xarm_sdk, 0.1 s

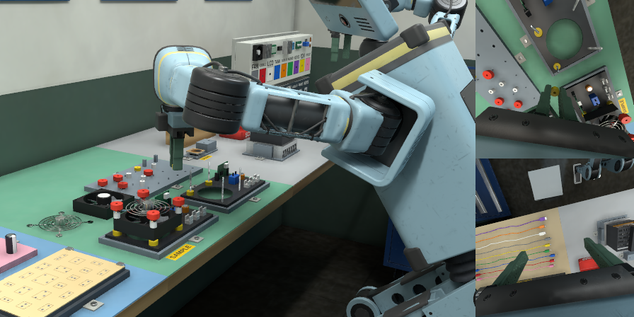R 376 -480 273, 0 0 -100, 0 100 0, 110. L 486 303 94, 1 1 -100, -73 68 0, 16. Base. Camera -185 1335 470, 43 -86 -28, -89 -46 4
right.set_servo_cartesian([375.9, -479.9, 273.2, -180.0, 0.1, -180.0])
right.set_gripper_position(850)
left.set_servo_cartesian([486.0, 303.3, 93.9, -179.9, 0.6, -132.7])
left.set_gripper_position(121)
base.move(0.0, 0.0, 0.0)

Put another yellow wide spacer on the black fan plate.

right.set_servo_cartesian([376.0, -480.0, 273.0, -180.0, 0.1, -180.0])
left.set_servo_cartesian([429.5, 289.3, 107.4, -180.2, 0.2, -132.7])
left.set_gripper_position(0)
